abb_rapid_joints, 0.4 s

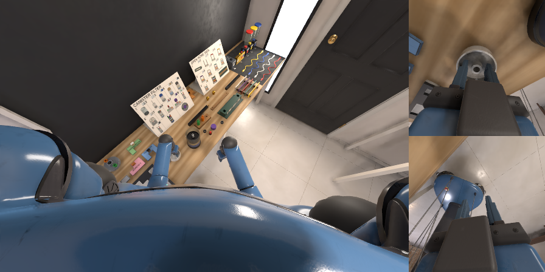R joints -24 -3 97 0 -94 -9, 385 -80 102, 0 0 -100, 54 -84 0, 40. L joints 9 -4 85 0 -81 -10, 394 265 29, 0 0 -100, -1 -100 0, 40. Torso joints 791. Base. Camera 93 8 947, 46 6 -89, 13 -99 0
T_ROB_R: MoveAbsJ [-24.0,-3.5,97.4,0.0,-94.0,-9.0], vmax, fine, tool0;
T_ROB_R: g_MoveTo 39.6;
T_ROB_L: MoveAbsJ [9.0,-4.2,84.8,0.2,-80.7,-9.5], vmax, fine, tool0;
T_ROB_L: g_MoveTo 39.8;
Set_torso [790.9];
Set_base [0.0,0.0,0.0];

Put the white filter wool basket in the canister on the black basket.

T_ROB_L: MoveAbsJ [9.0,-4.2,84.9,0.2,-80.7,-9.5], vmax, fine, tool0;
T_ROB_L: g_MoveTo 22.8;
Set_base [0.1,0.0,0.0];
